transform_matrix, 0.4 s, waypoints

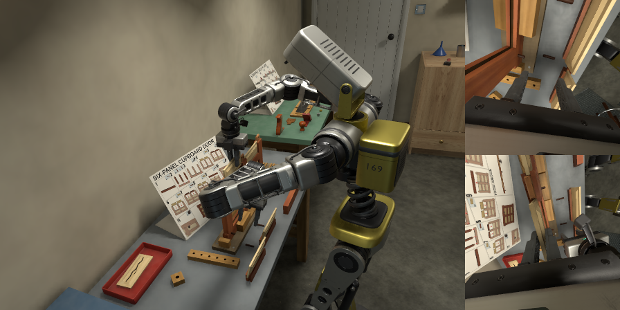R 435 104 305, 1 -2 -100, -98 -20 0, 12. L 328 193 131, 10 16 -98, -97 -19 -14, 51. Base. Camera -253 991 947, 54 -69 -48, -81 -57 -9
right matrix: 0.204 -0.979 0.006 0.435 -0.979 -0.204 -0.022 0.104 0.023 -0.001 -1.000 0.305; gripper: 0.012
left matrix: 0.213 -0.971 0.104 0.328 -0.967 -0.195 0.163 0.193 -0.139 -0.135 -0.981 0.131; gripper: 0.051
base: 0.000 0.000 0.000

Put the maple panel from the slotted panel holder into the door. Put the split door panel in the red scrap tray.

right matrix: 0.204 -0.979 0.006 0.435 -0.979 -0.204 -0.021 0.103 0.022 -0.001 -1.000 0.306; gripper: 0.000
left matrix: 0.205 -0.979 -0.020 0.310 -0.965 -0.205 0.166 0.107 -0.166 -0.014 -0.986 0.131
